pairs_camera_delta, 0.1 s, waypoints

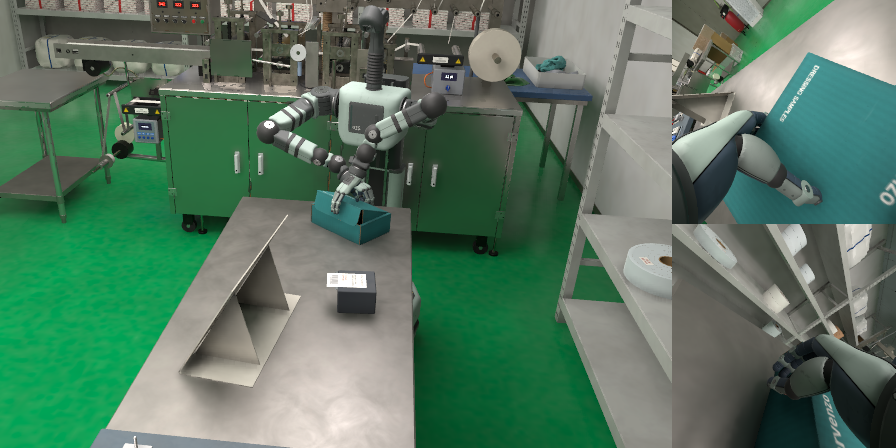R 120 -68 2355, 23 96 18, 69 -3 -73, 8, tips 12 29 105, 17 50 105, 3 49 105, -10 50 102. L 36 -68 2233, 8 85 51, 80 -36 48, 81, tips 13 13 101, 18 -95 101, 4 -95 103, -10 -95 100. Base. Camera 1814, 3 -90 -44

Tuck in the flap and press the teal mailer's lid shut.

R: position x=-2 y=+1 z=-2 rotation rx=+0.0 ry=+0.8 rz=+0.2 grip=-1 thumb thumb_x=+0 thumb_y=+0 thumb_z=+0 index index_x=+0 index_y=+0 index_z=+0 middle middle_x=+0 middle_y=+0 middle_z=+0 ring ring_x=+0 ring_y=+0 ring_z=+1 | L: position x=+4 y=-6 z=+0 rotation rx=-1.1 ry=-0.4 rz=+1.1 thumb thumb_x=+1 thumb_y=-3 thumb_z=+1 index index_x=+0 index_y=+7 index_z=+3 middle middle_x=+0 middle_y=+1 middle_z=+0 ring ring_x=-1 ring_y=+0 ring_z=-1 | base forward=+0 left=+0 turn_left=+0.0
